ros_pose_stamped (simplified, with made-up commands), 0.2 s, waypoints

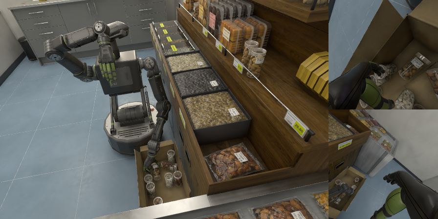R 360 13 918, 0 0 -100, 100 0 0, 96, tips 15 -12 123, 21 106 124, 4 106 125, -13 107 122, -28 104 102. L 504 128 183, 27 38 -88, -4 92 39, 76, tips 15 -1 125, 24 -92 126, 6 -93 125, -10 -40 66, -22 -39 60. Camera 1291 162 1419, -75 8 -66, 17 98 -8
right_pose: {position: {x: 0.3597, y: 0.0132, z: 0.9184}, orientation: {x: -0.707, y: -0.707, z: 0.000, w: 0.000}}
right_gripper: {position: 0.0960}
right_thumb: {thumb_x: 0.0149, thumb_y: -0.0120, thumb_z: 0.1231}
right_index: {index_x: 0.0211, index_y: 0.1056, index_z: 0.1242}
right_middle: {middle_x: 0.0039, middle_y: 0.1063, middle_z: 0.1253}
right_ring: {ring_x: -0.0126, ring_y: 0.1067, ring_z: 0.1216}
right_little: {little_x: -0.0282, little_y: 0.1044, little_z: 0.1022}
left_pose: {position: {x: 0.5042, y: 0.1276, z: 0.1831}, orientation: {x: 0.008, y: 0.970, z: 0.198, w: 0.139}}
left_gripper: {position: 0.0761}
left_thumb: {thumb_x: 0.0146, thumb_y: -0.0013, thumb_z: 0.1245}
left_index: {index_x: 0.0235, index_y: -0.0923, index_z: 0.1257}
left_middle: {middle_x: 0.0061, middle_y: -0.0926, middle_z: 0.1254}
left_ring: {ring_x: -0.0101, ring_y: -0.0402, ring_z: 0.0665}
left_little: {little_x: -0.0216, little_y: -0.0387, little_z: 0.0601}

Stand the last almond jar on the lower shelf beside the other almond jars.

right_pose: {position: {x: 0.3596, y: 0.0132, z: 0.9185}, orientation: {x: -0.707, y: -0.707, z: 0.000, w: 0.000}}
left_pose: {position: {x: 0.4795, y: 0.1257, z: 0.1620}, orientation: {x: 0.013, y: 0.970, z: 0.201, w: 0.134}}
left_gripper: {position: 0.0762}
left_thumb: {thumb_x: 0.0147, thumb_y: -0.0010, thumb_z: 0.1245}
left_index: {index_x: 0.0235, index_y: -0.0923, index_z: 0.1256}
left_middle: {middle_x: 0.0061, middle_y: -0.0928, middle_z: 0.1254}
left_ring: {ring_x: -0.0102, ring_y: -0.0402, ring_z: 0.0660}
left_little: {little_x: -0.0214, little_y: -0.0388, little_z: 0.0602}
